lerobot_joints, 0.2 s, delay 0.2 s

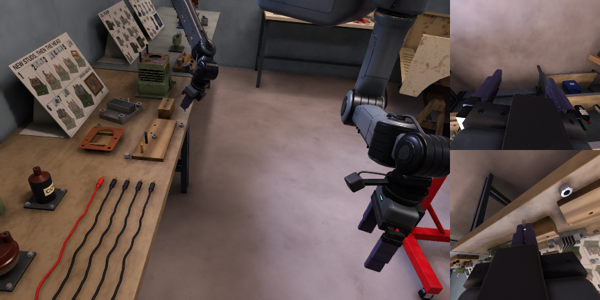R joints 5 73 -98 115 22 -71 -29, 82 -442 54, 11 -48 -87, 97 23 0, 7. L joints -3 -2 31 113 19 -105 69, 361 441 193, 13 -4 -99, 87 48 9, 94. Torso joints 627. Base. Camera 880 488 673, -63 -54 -57, -69 72 8
{"right_j1.pos": 5.4, "right_j2.pos": 72.6, "right_j3.pos": -97.6, "right_j4.pos": 115.2, "right_j5.pos": 21.5, "right_j6.pos": -70.7, "right_j7.pos": -28.8, "right_grip.pos": 7, "left_j1.pos": -2.6, "left_j2.pos": -2.4, "left_j3.pos": 30.9, "left_j4.pos": 113.0, "left_j5.pos": 18.9, "left_j6.pos": -105.3, "left_j7.pos": 69.5, "left_grip.pos": 100, "t1.pos": 627.4, "forward.pos": 0.0, "left.pos": 0.0, "turn_left.pos": 0.0}

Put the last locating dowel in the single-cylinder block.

{"right_j1.pos": 3.4, "right_j2.pos": 88.1, "right_j3.pos": -94.8, "right_j4.pos": 124.8, "right_j5.pos": 11.9, "right_j6.pos": -65.5, "right_j7.pos": -20.2, "right_grip.pos": 0, "left_j1.pos": -2.6, "left_j2.pos": -2.4, "left_j3.pos": 30.8, "left_j4.pos": 113.0, "left_j5.pos": 18.9, "left_j6.pos": -105.3, "left_j7.pos": 69.5, "left_grip.pos": 100, "t1.pos": 627.4, "forward.pos": -0.1, "left.pos": -0.1, "turn_left.pos": 0.0}
